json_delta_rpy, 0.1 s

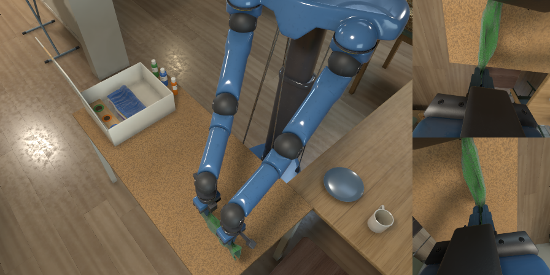R 680 38 210, 0 0 -100, 95 -30 0, 9. L 724 174 211, 0 0 -100, -95 31 0, 8. Base. Camera 1091 370 1408, -47 -37 -81, -60 80 -2

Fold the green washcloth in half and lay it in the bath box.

{"right": {"grip": 0.09}}
